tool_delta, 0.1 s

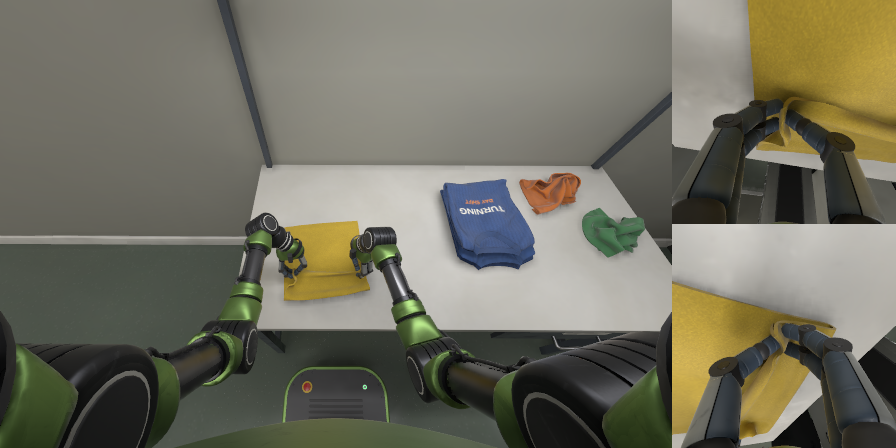R 85 910 383, -1 97 -25, 53 -21 -82, 0, tips 0 -11 145, 12 6 146, -12 5 146. L -149 908 379, 0 97 -26, 99 4 13, 0, tips 0 8 145, 12 -9 147, -12 -9 147. Base. Head 0 57. Camera 1740, 0 84 54, 100 0 0

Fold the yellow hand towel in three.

R502497500500500500500t500528483i500478488m500480489 L508500499500500500500t500471482i500523487m500524488 B500500500
